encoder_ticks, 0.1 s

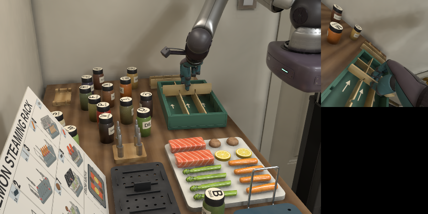R joints 59 74 63 122 72 -96 -29, 395 -161 939, -5 -7 -100, 2 -100 7, 0, tips 15 38 124, 23 53 125, 6 53 125, -10 43 56, -22 42 51. Torso joints 805. Base. Camera 632 997 1408, -11 -90 -43, -99 12 1
2724,2888,2768,3438,2863,954,1719,0,15,38,124,23,53,125,6,53,125,-10,43,56,-22,42,51,805,0,0,2048

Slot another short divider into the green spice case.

2720,2897,2755,3435,2850,960,1728,0,17,51,119,23,47,123,6,47,122,-10,43,56,-21,41,51,805,0,0,2048
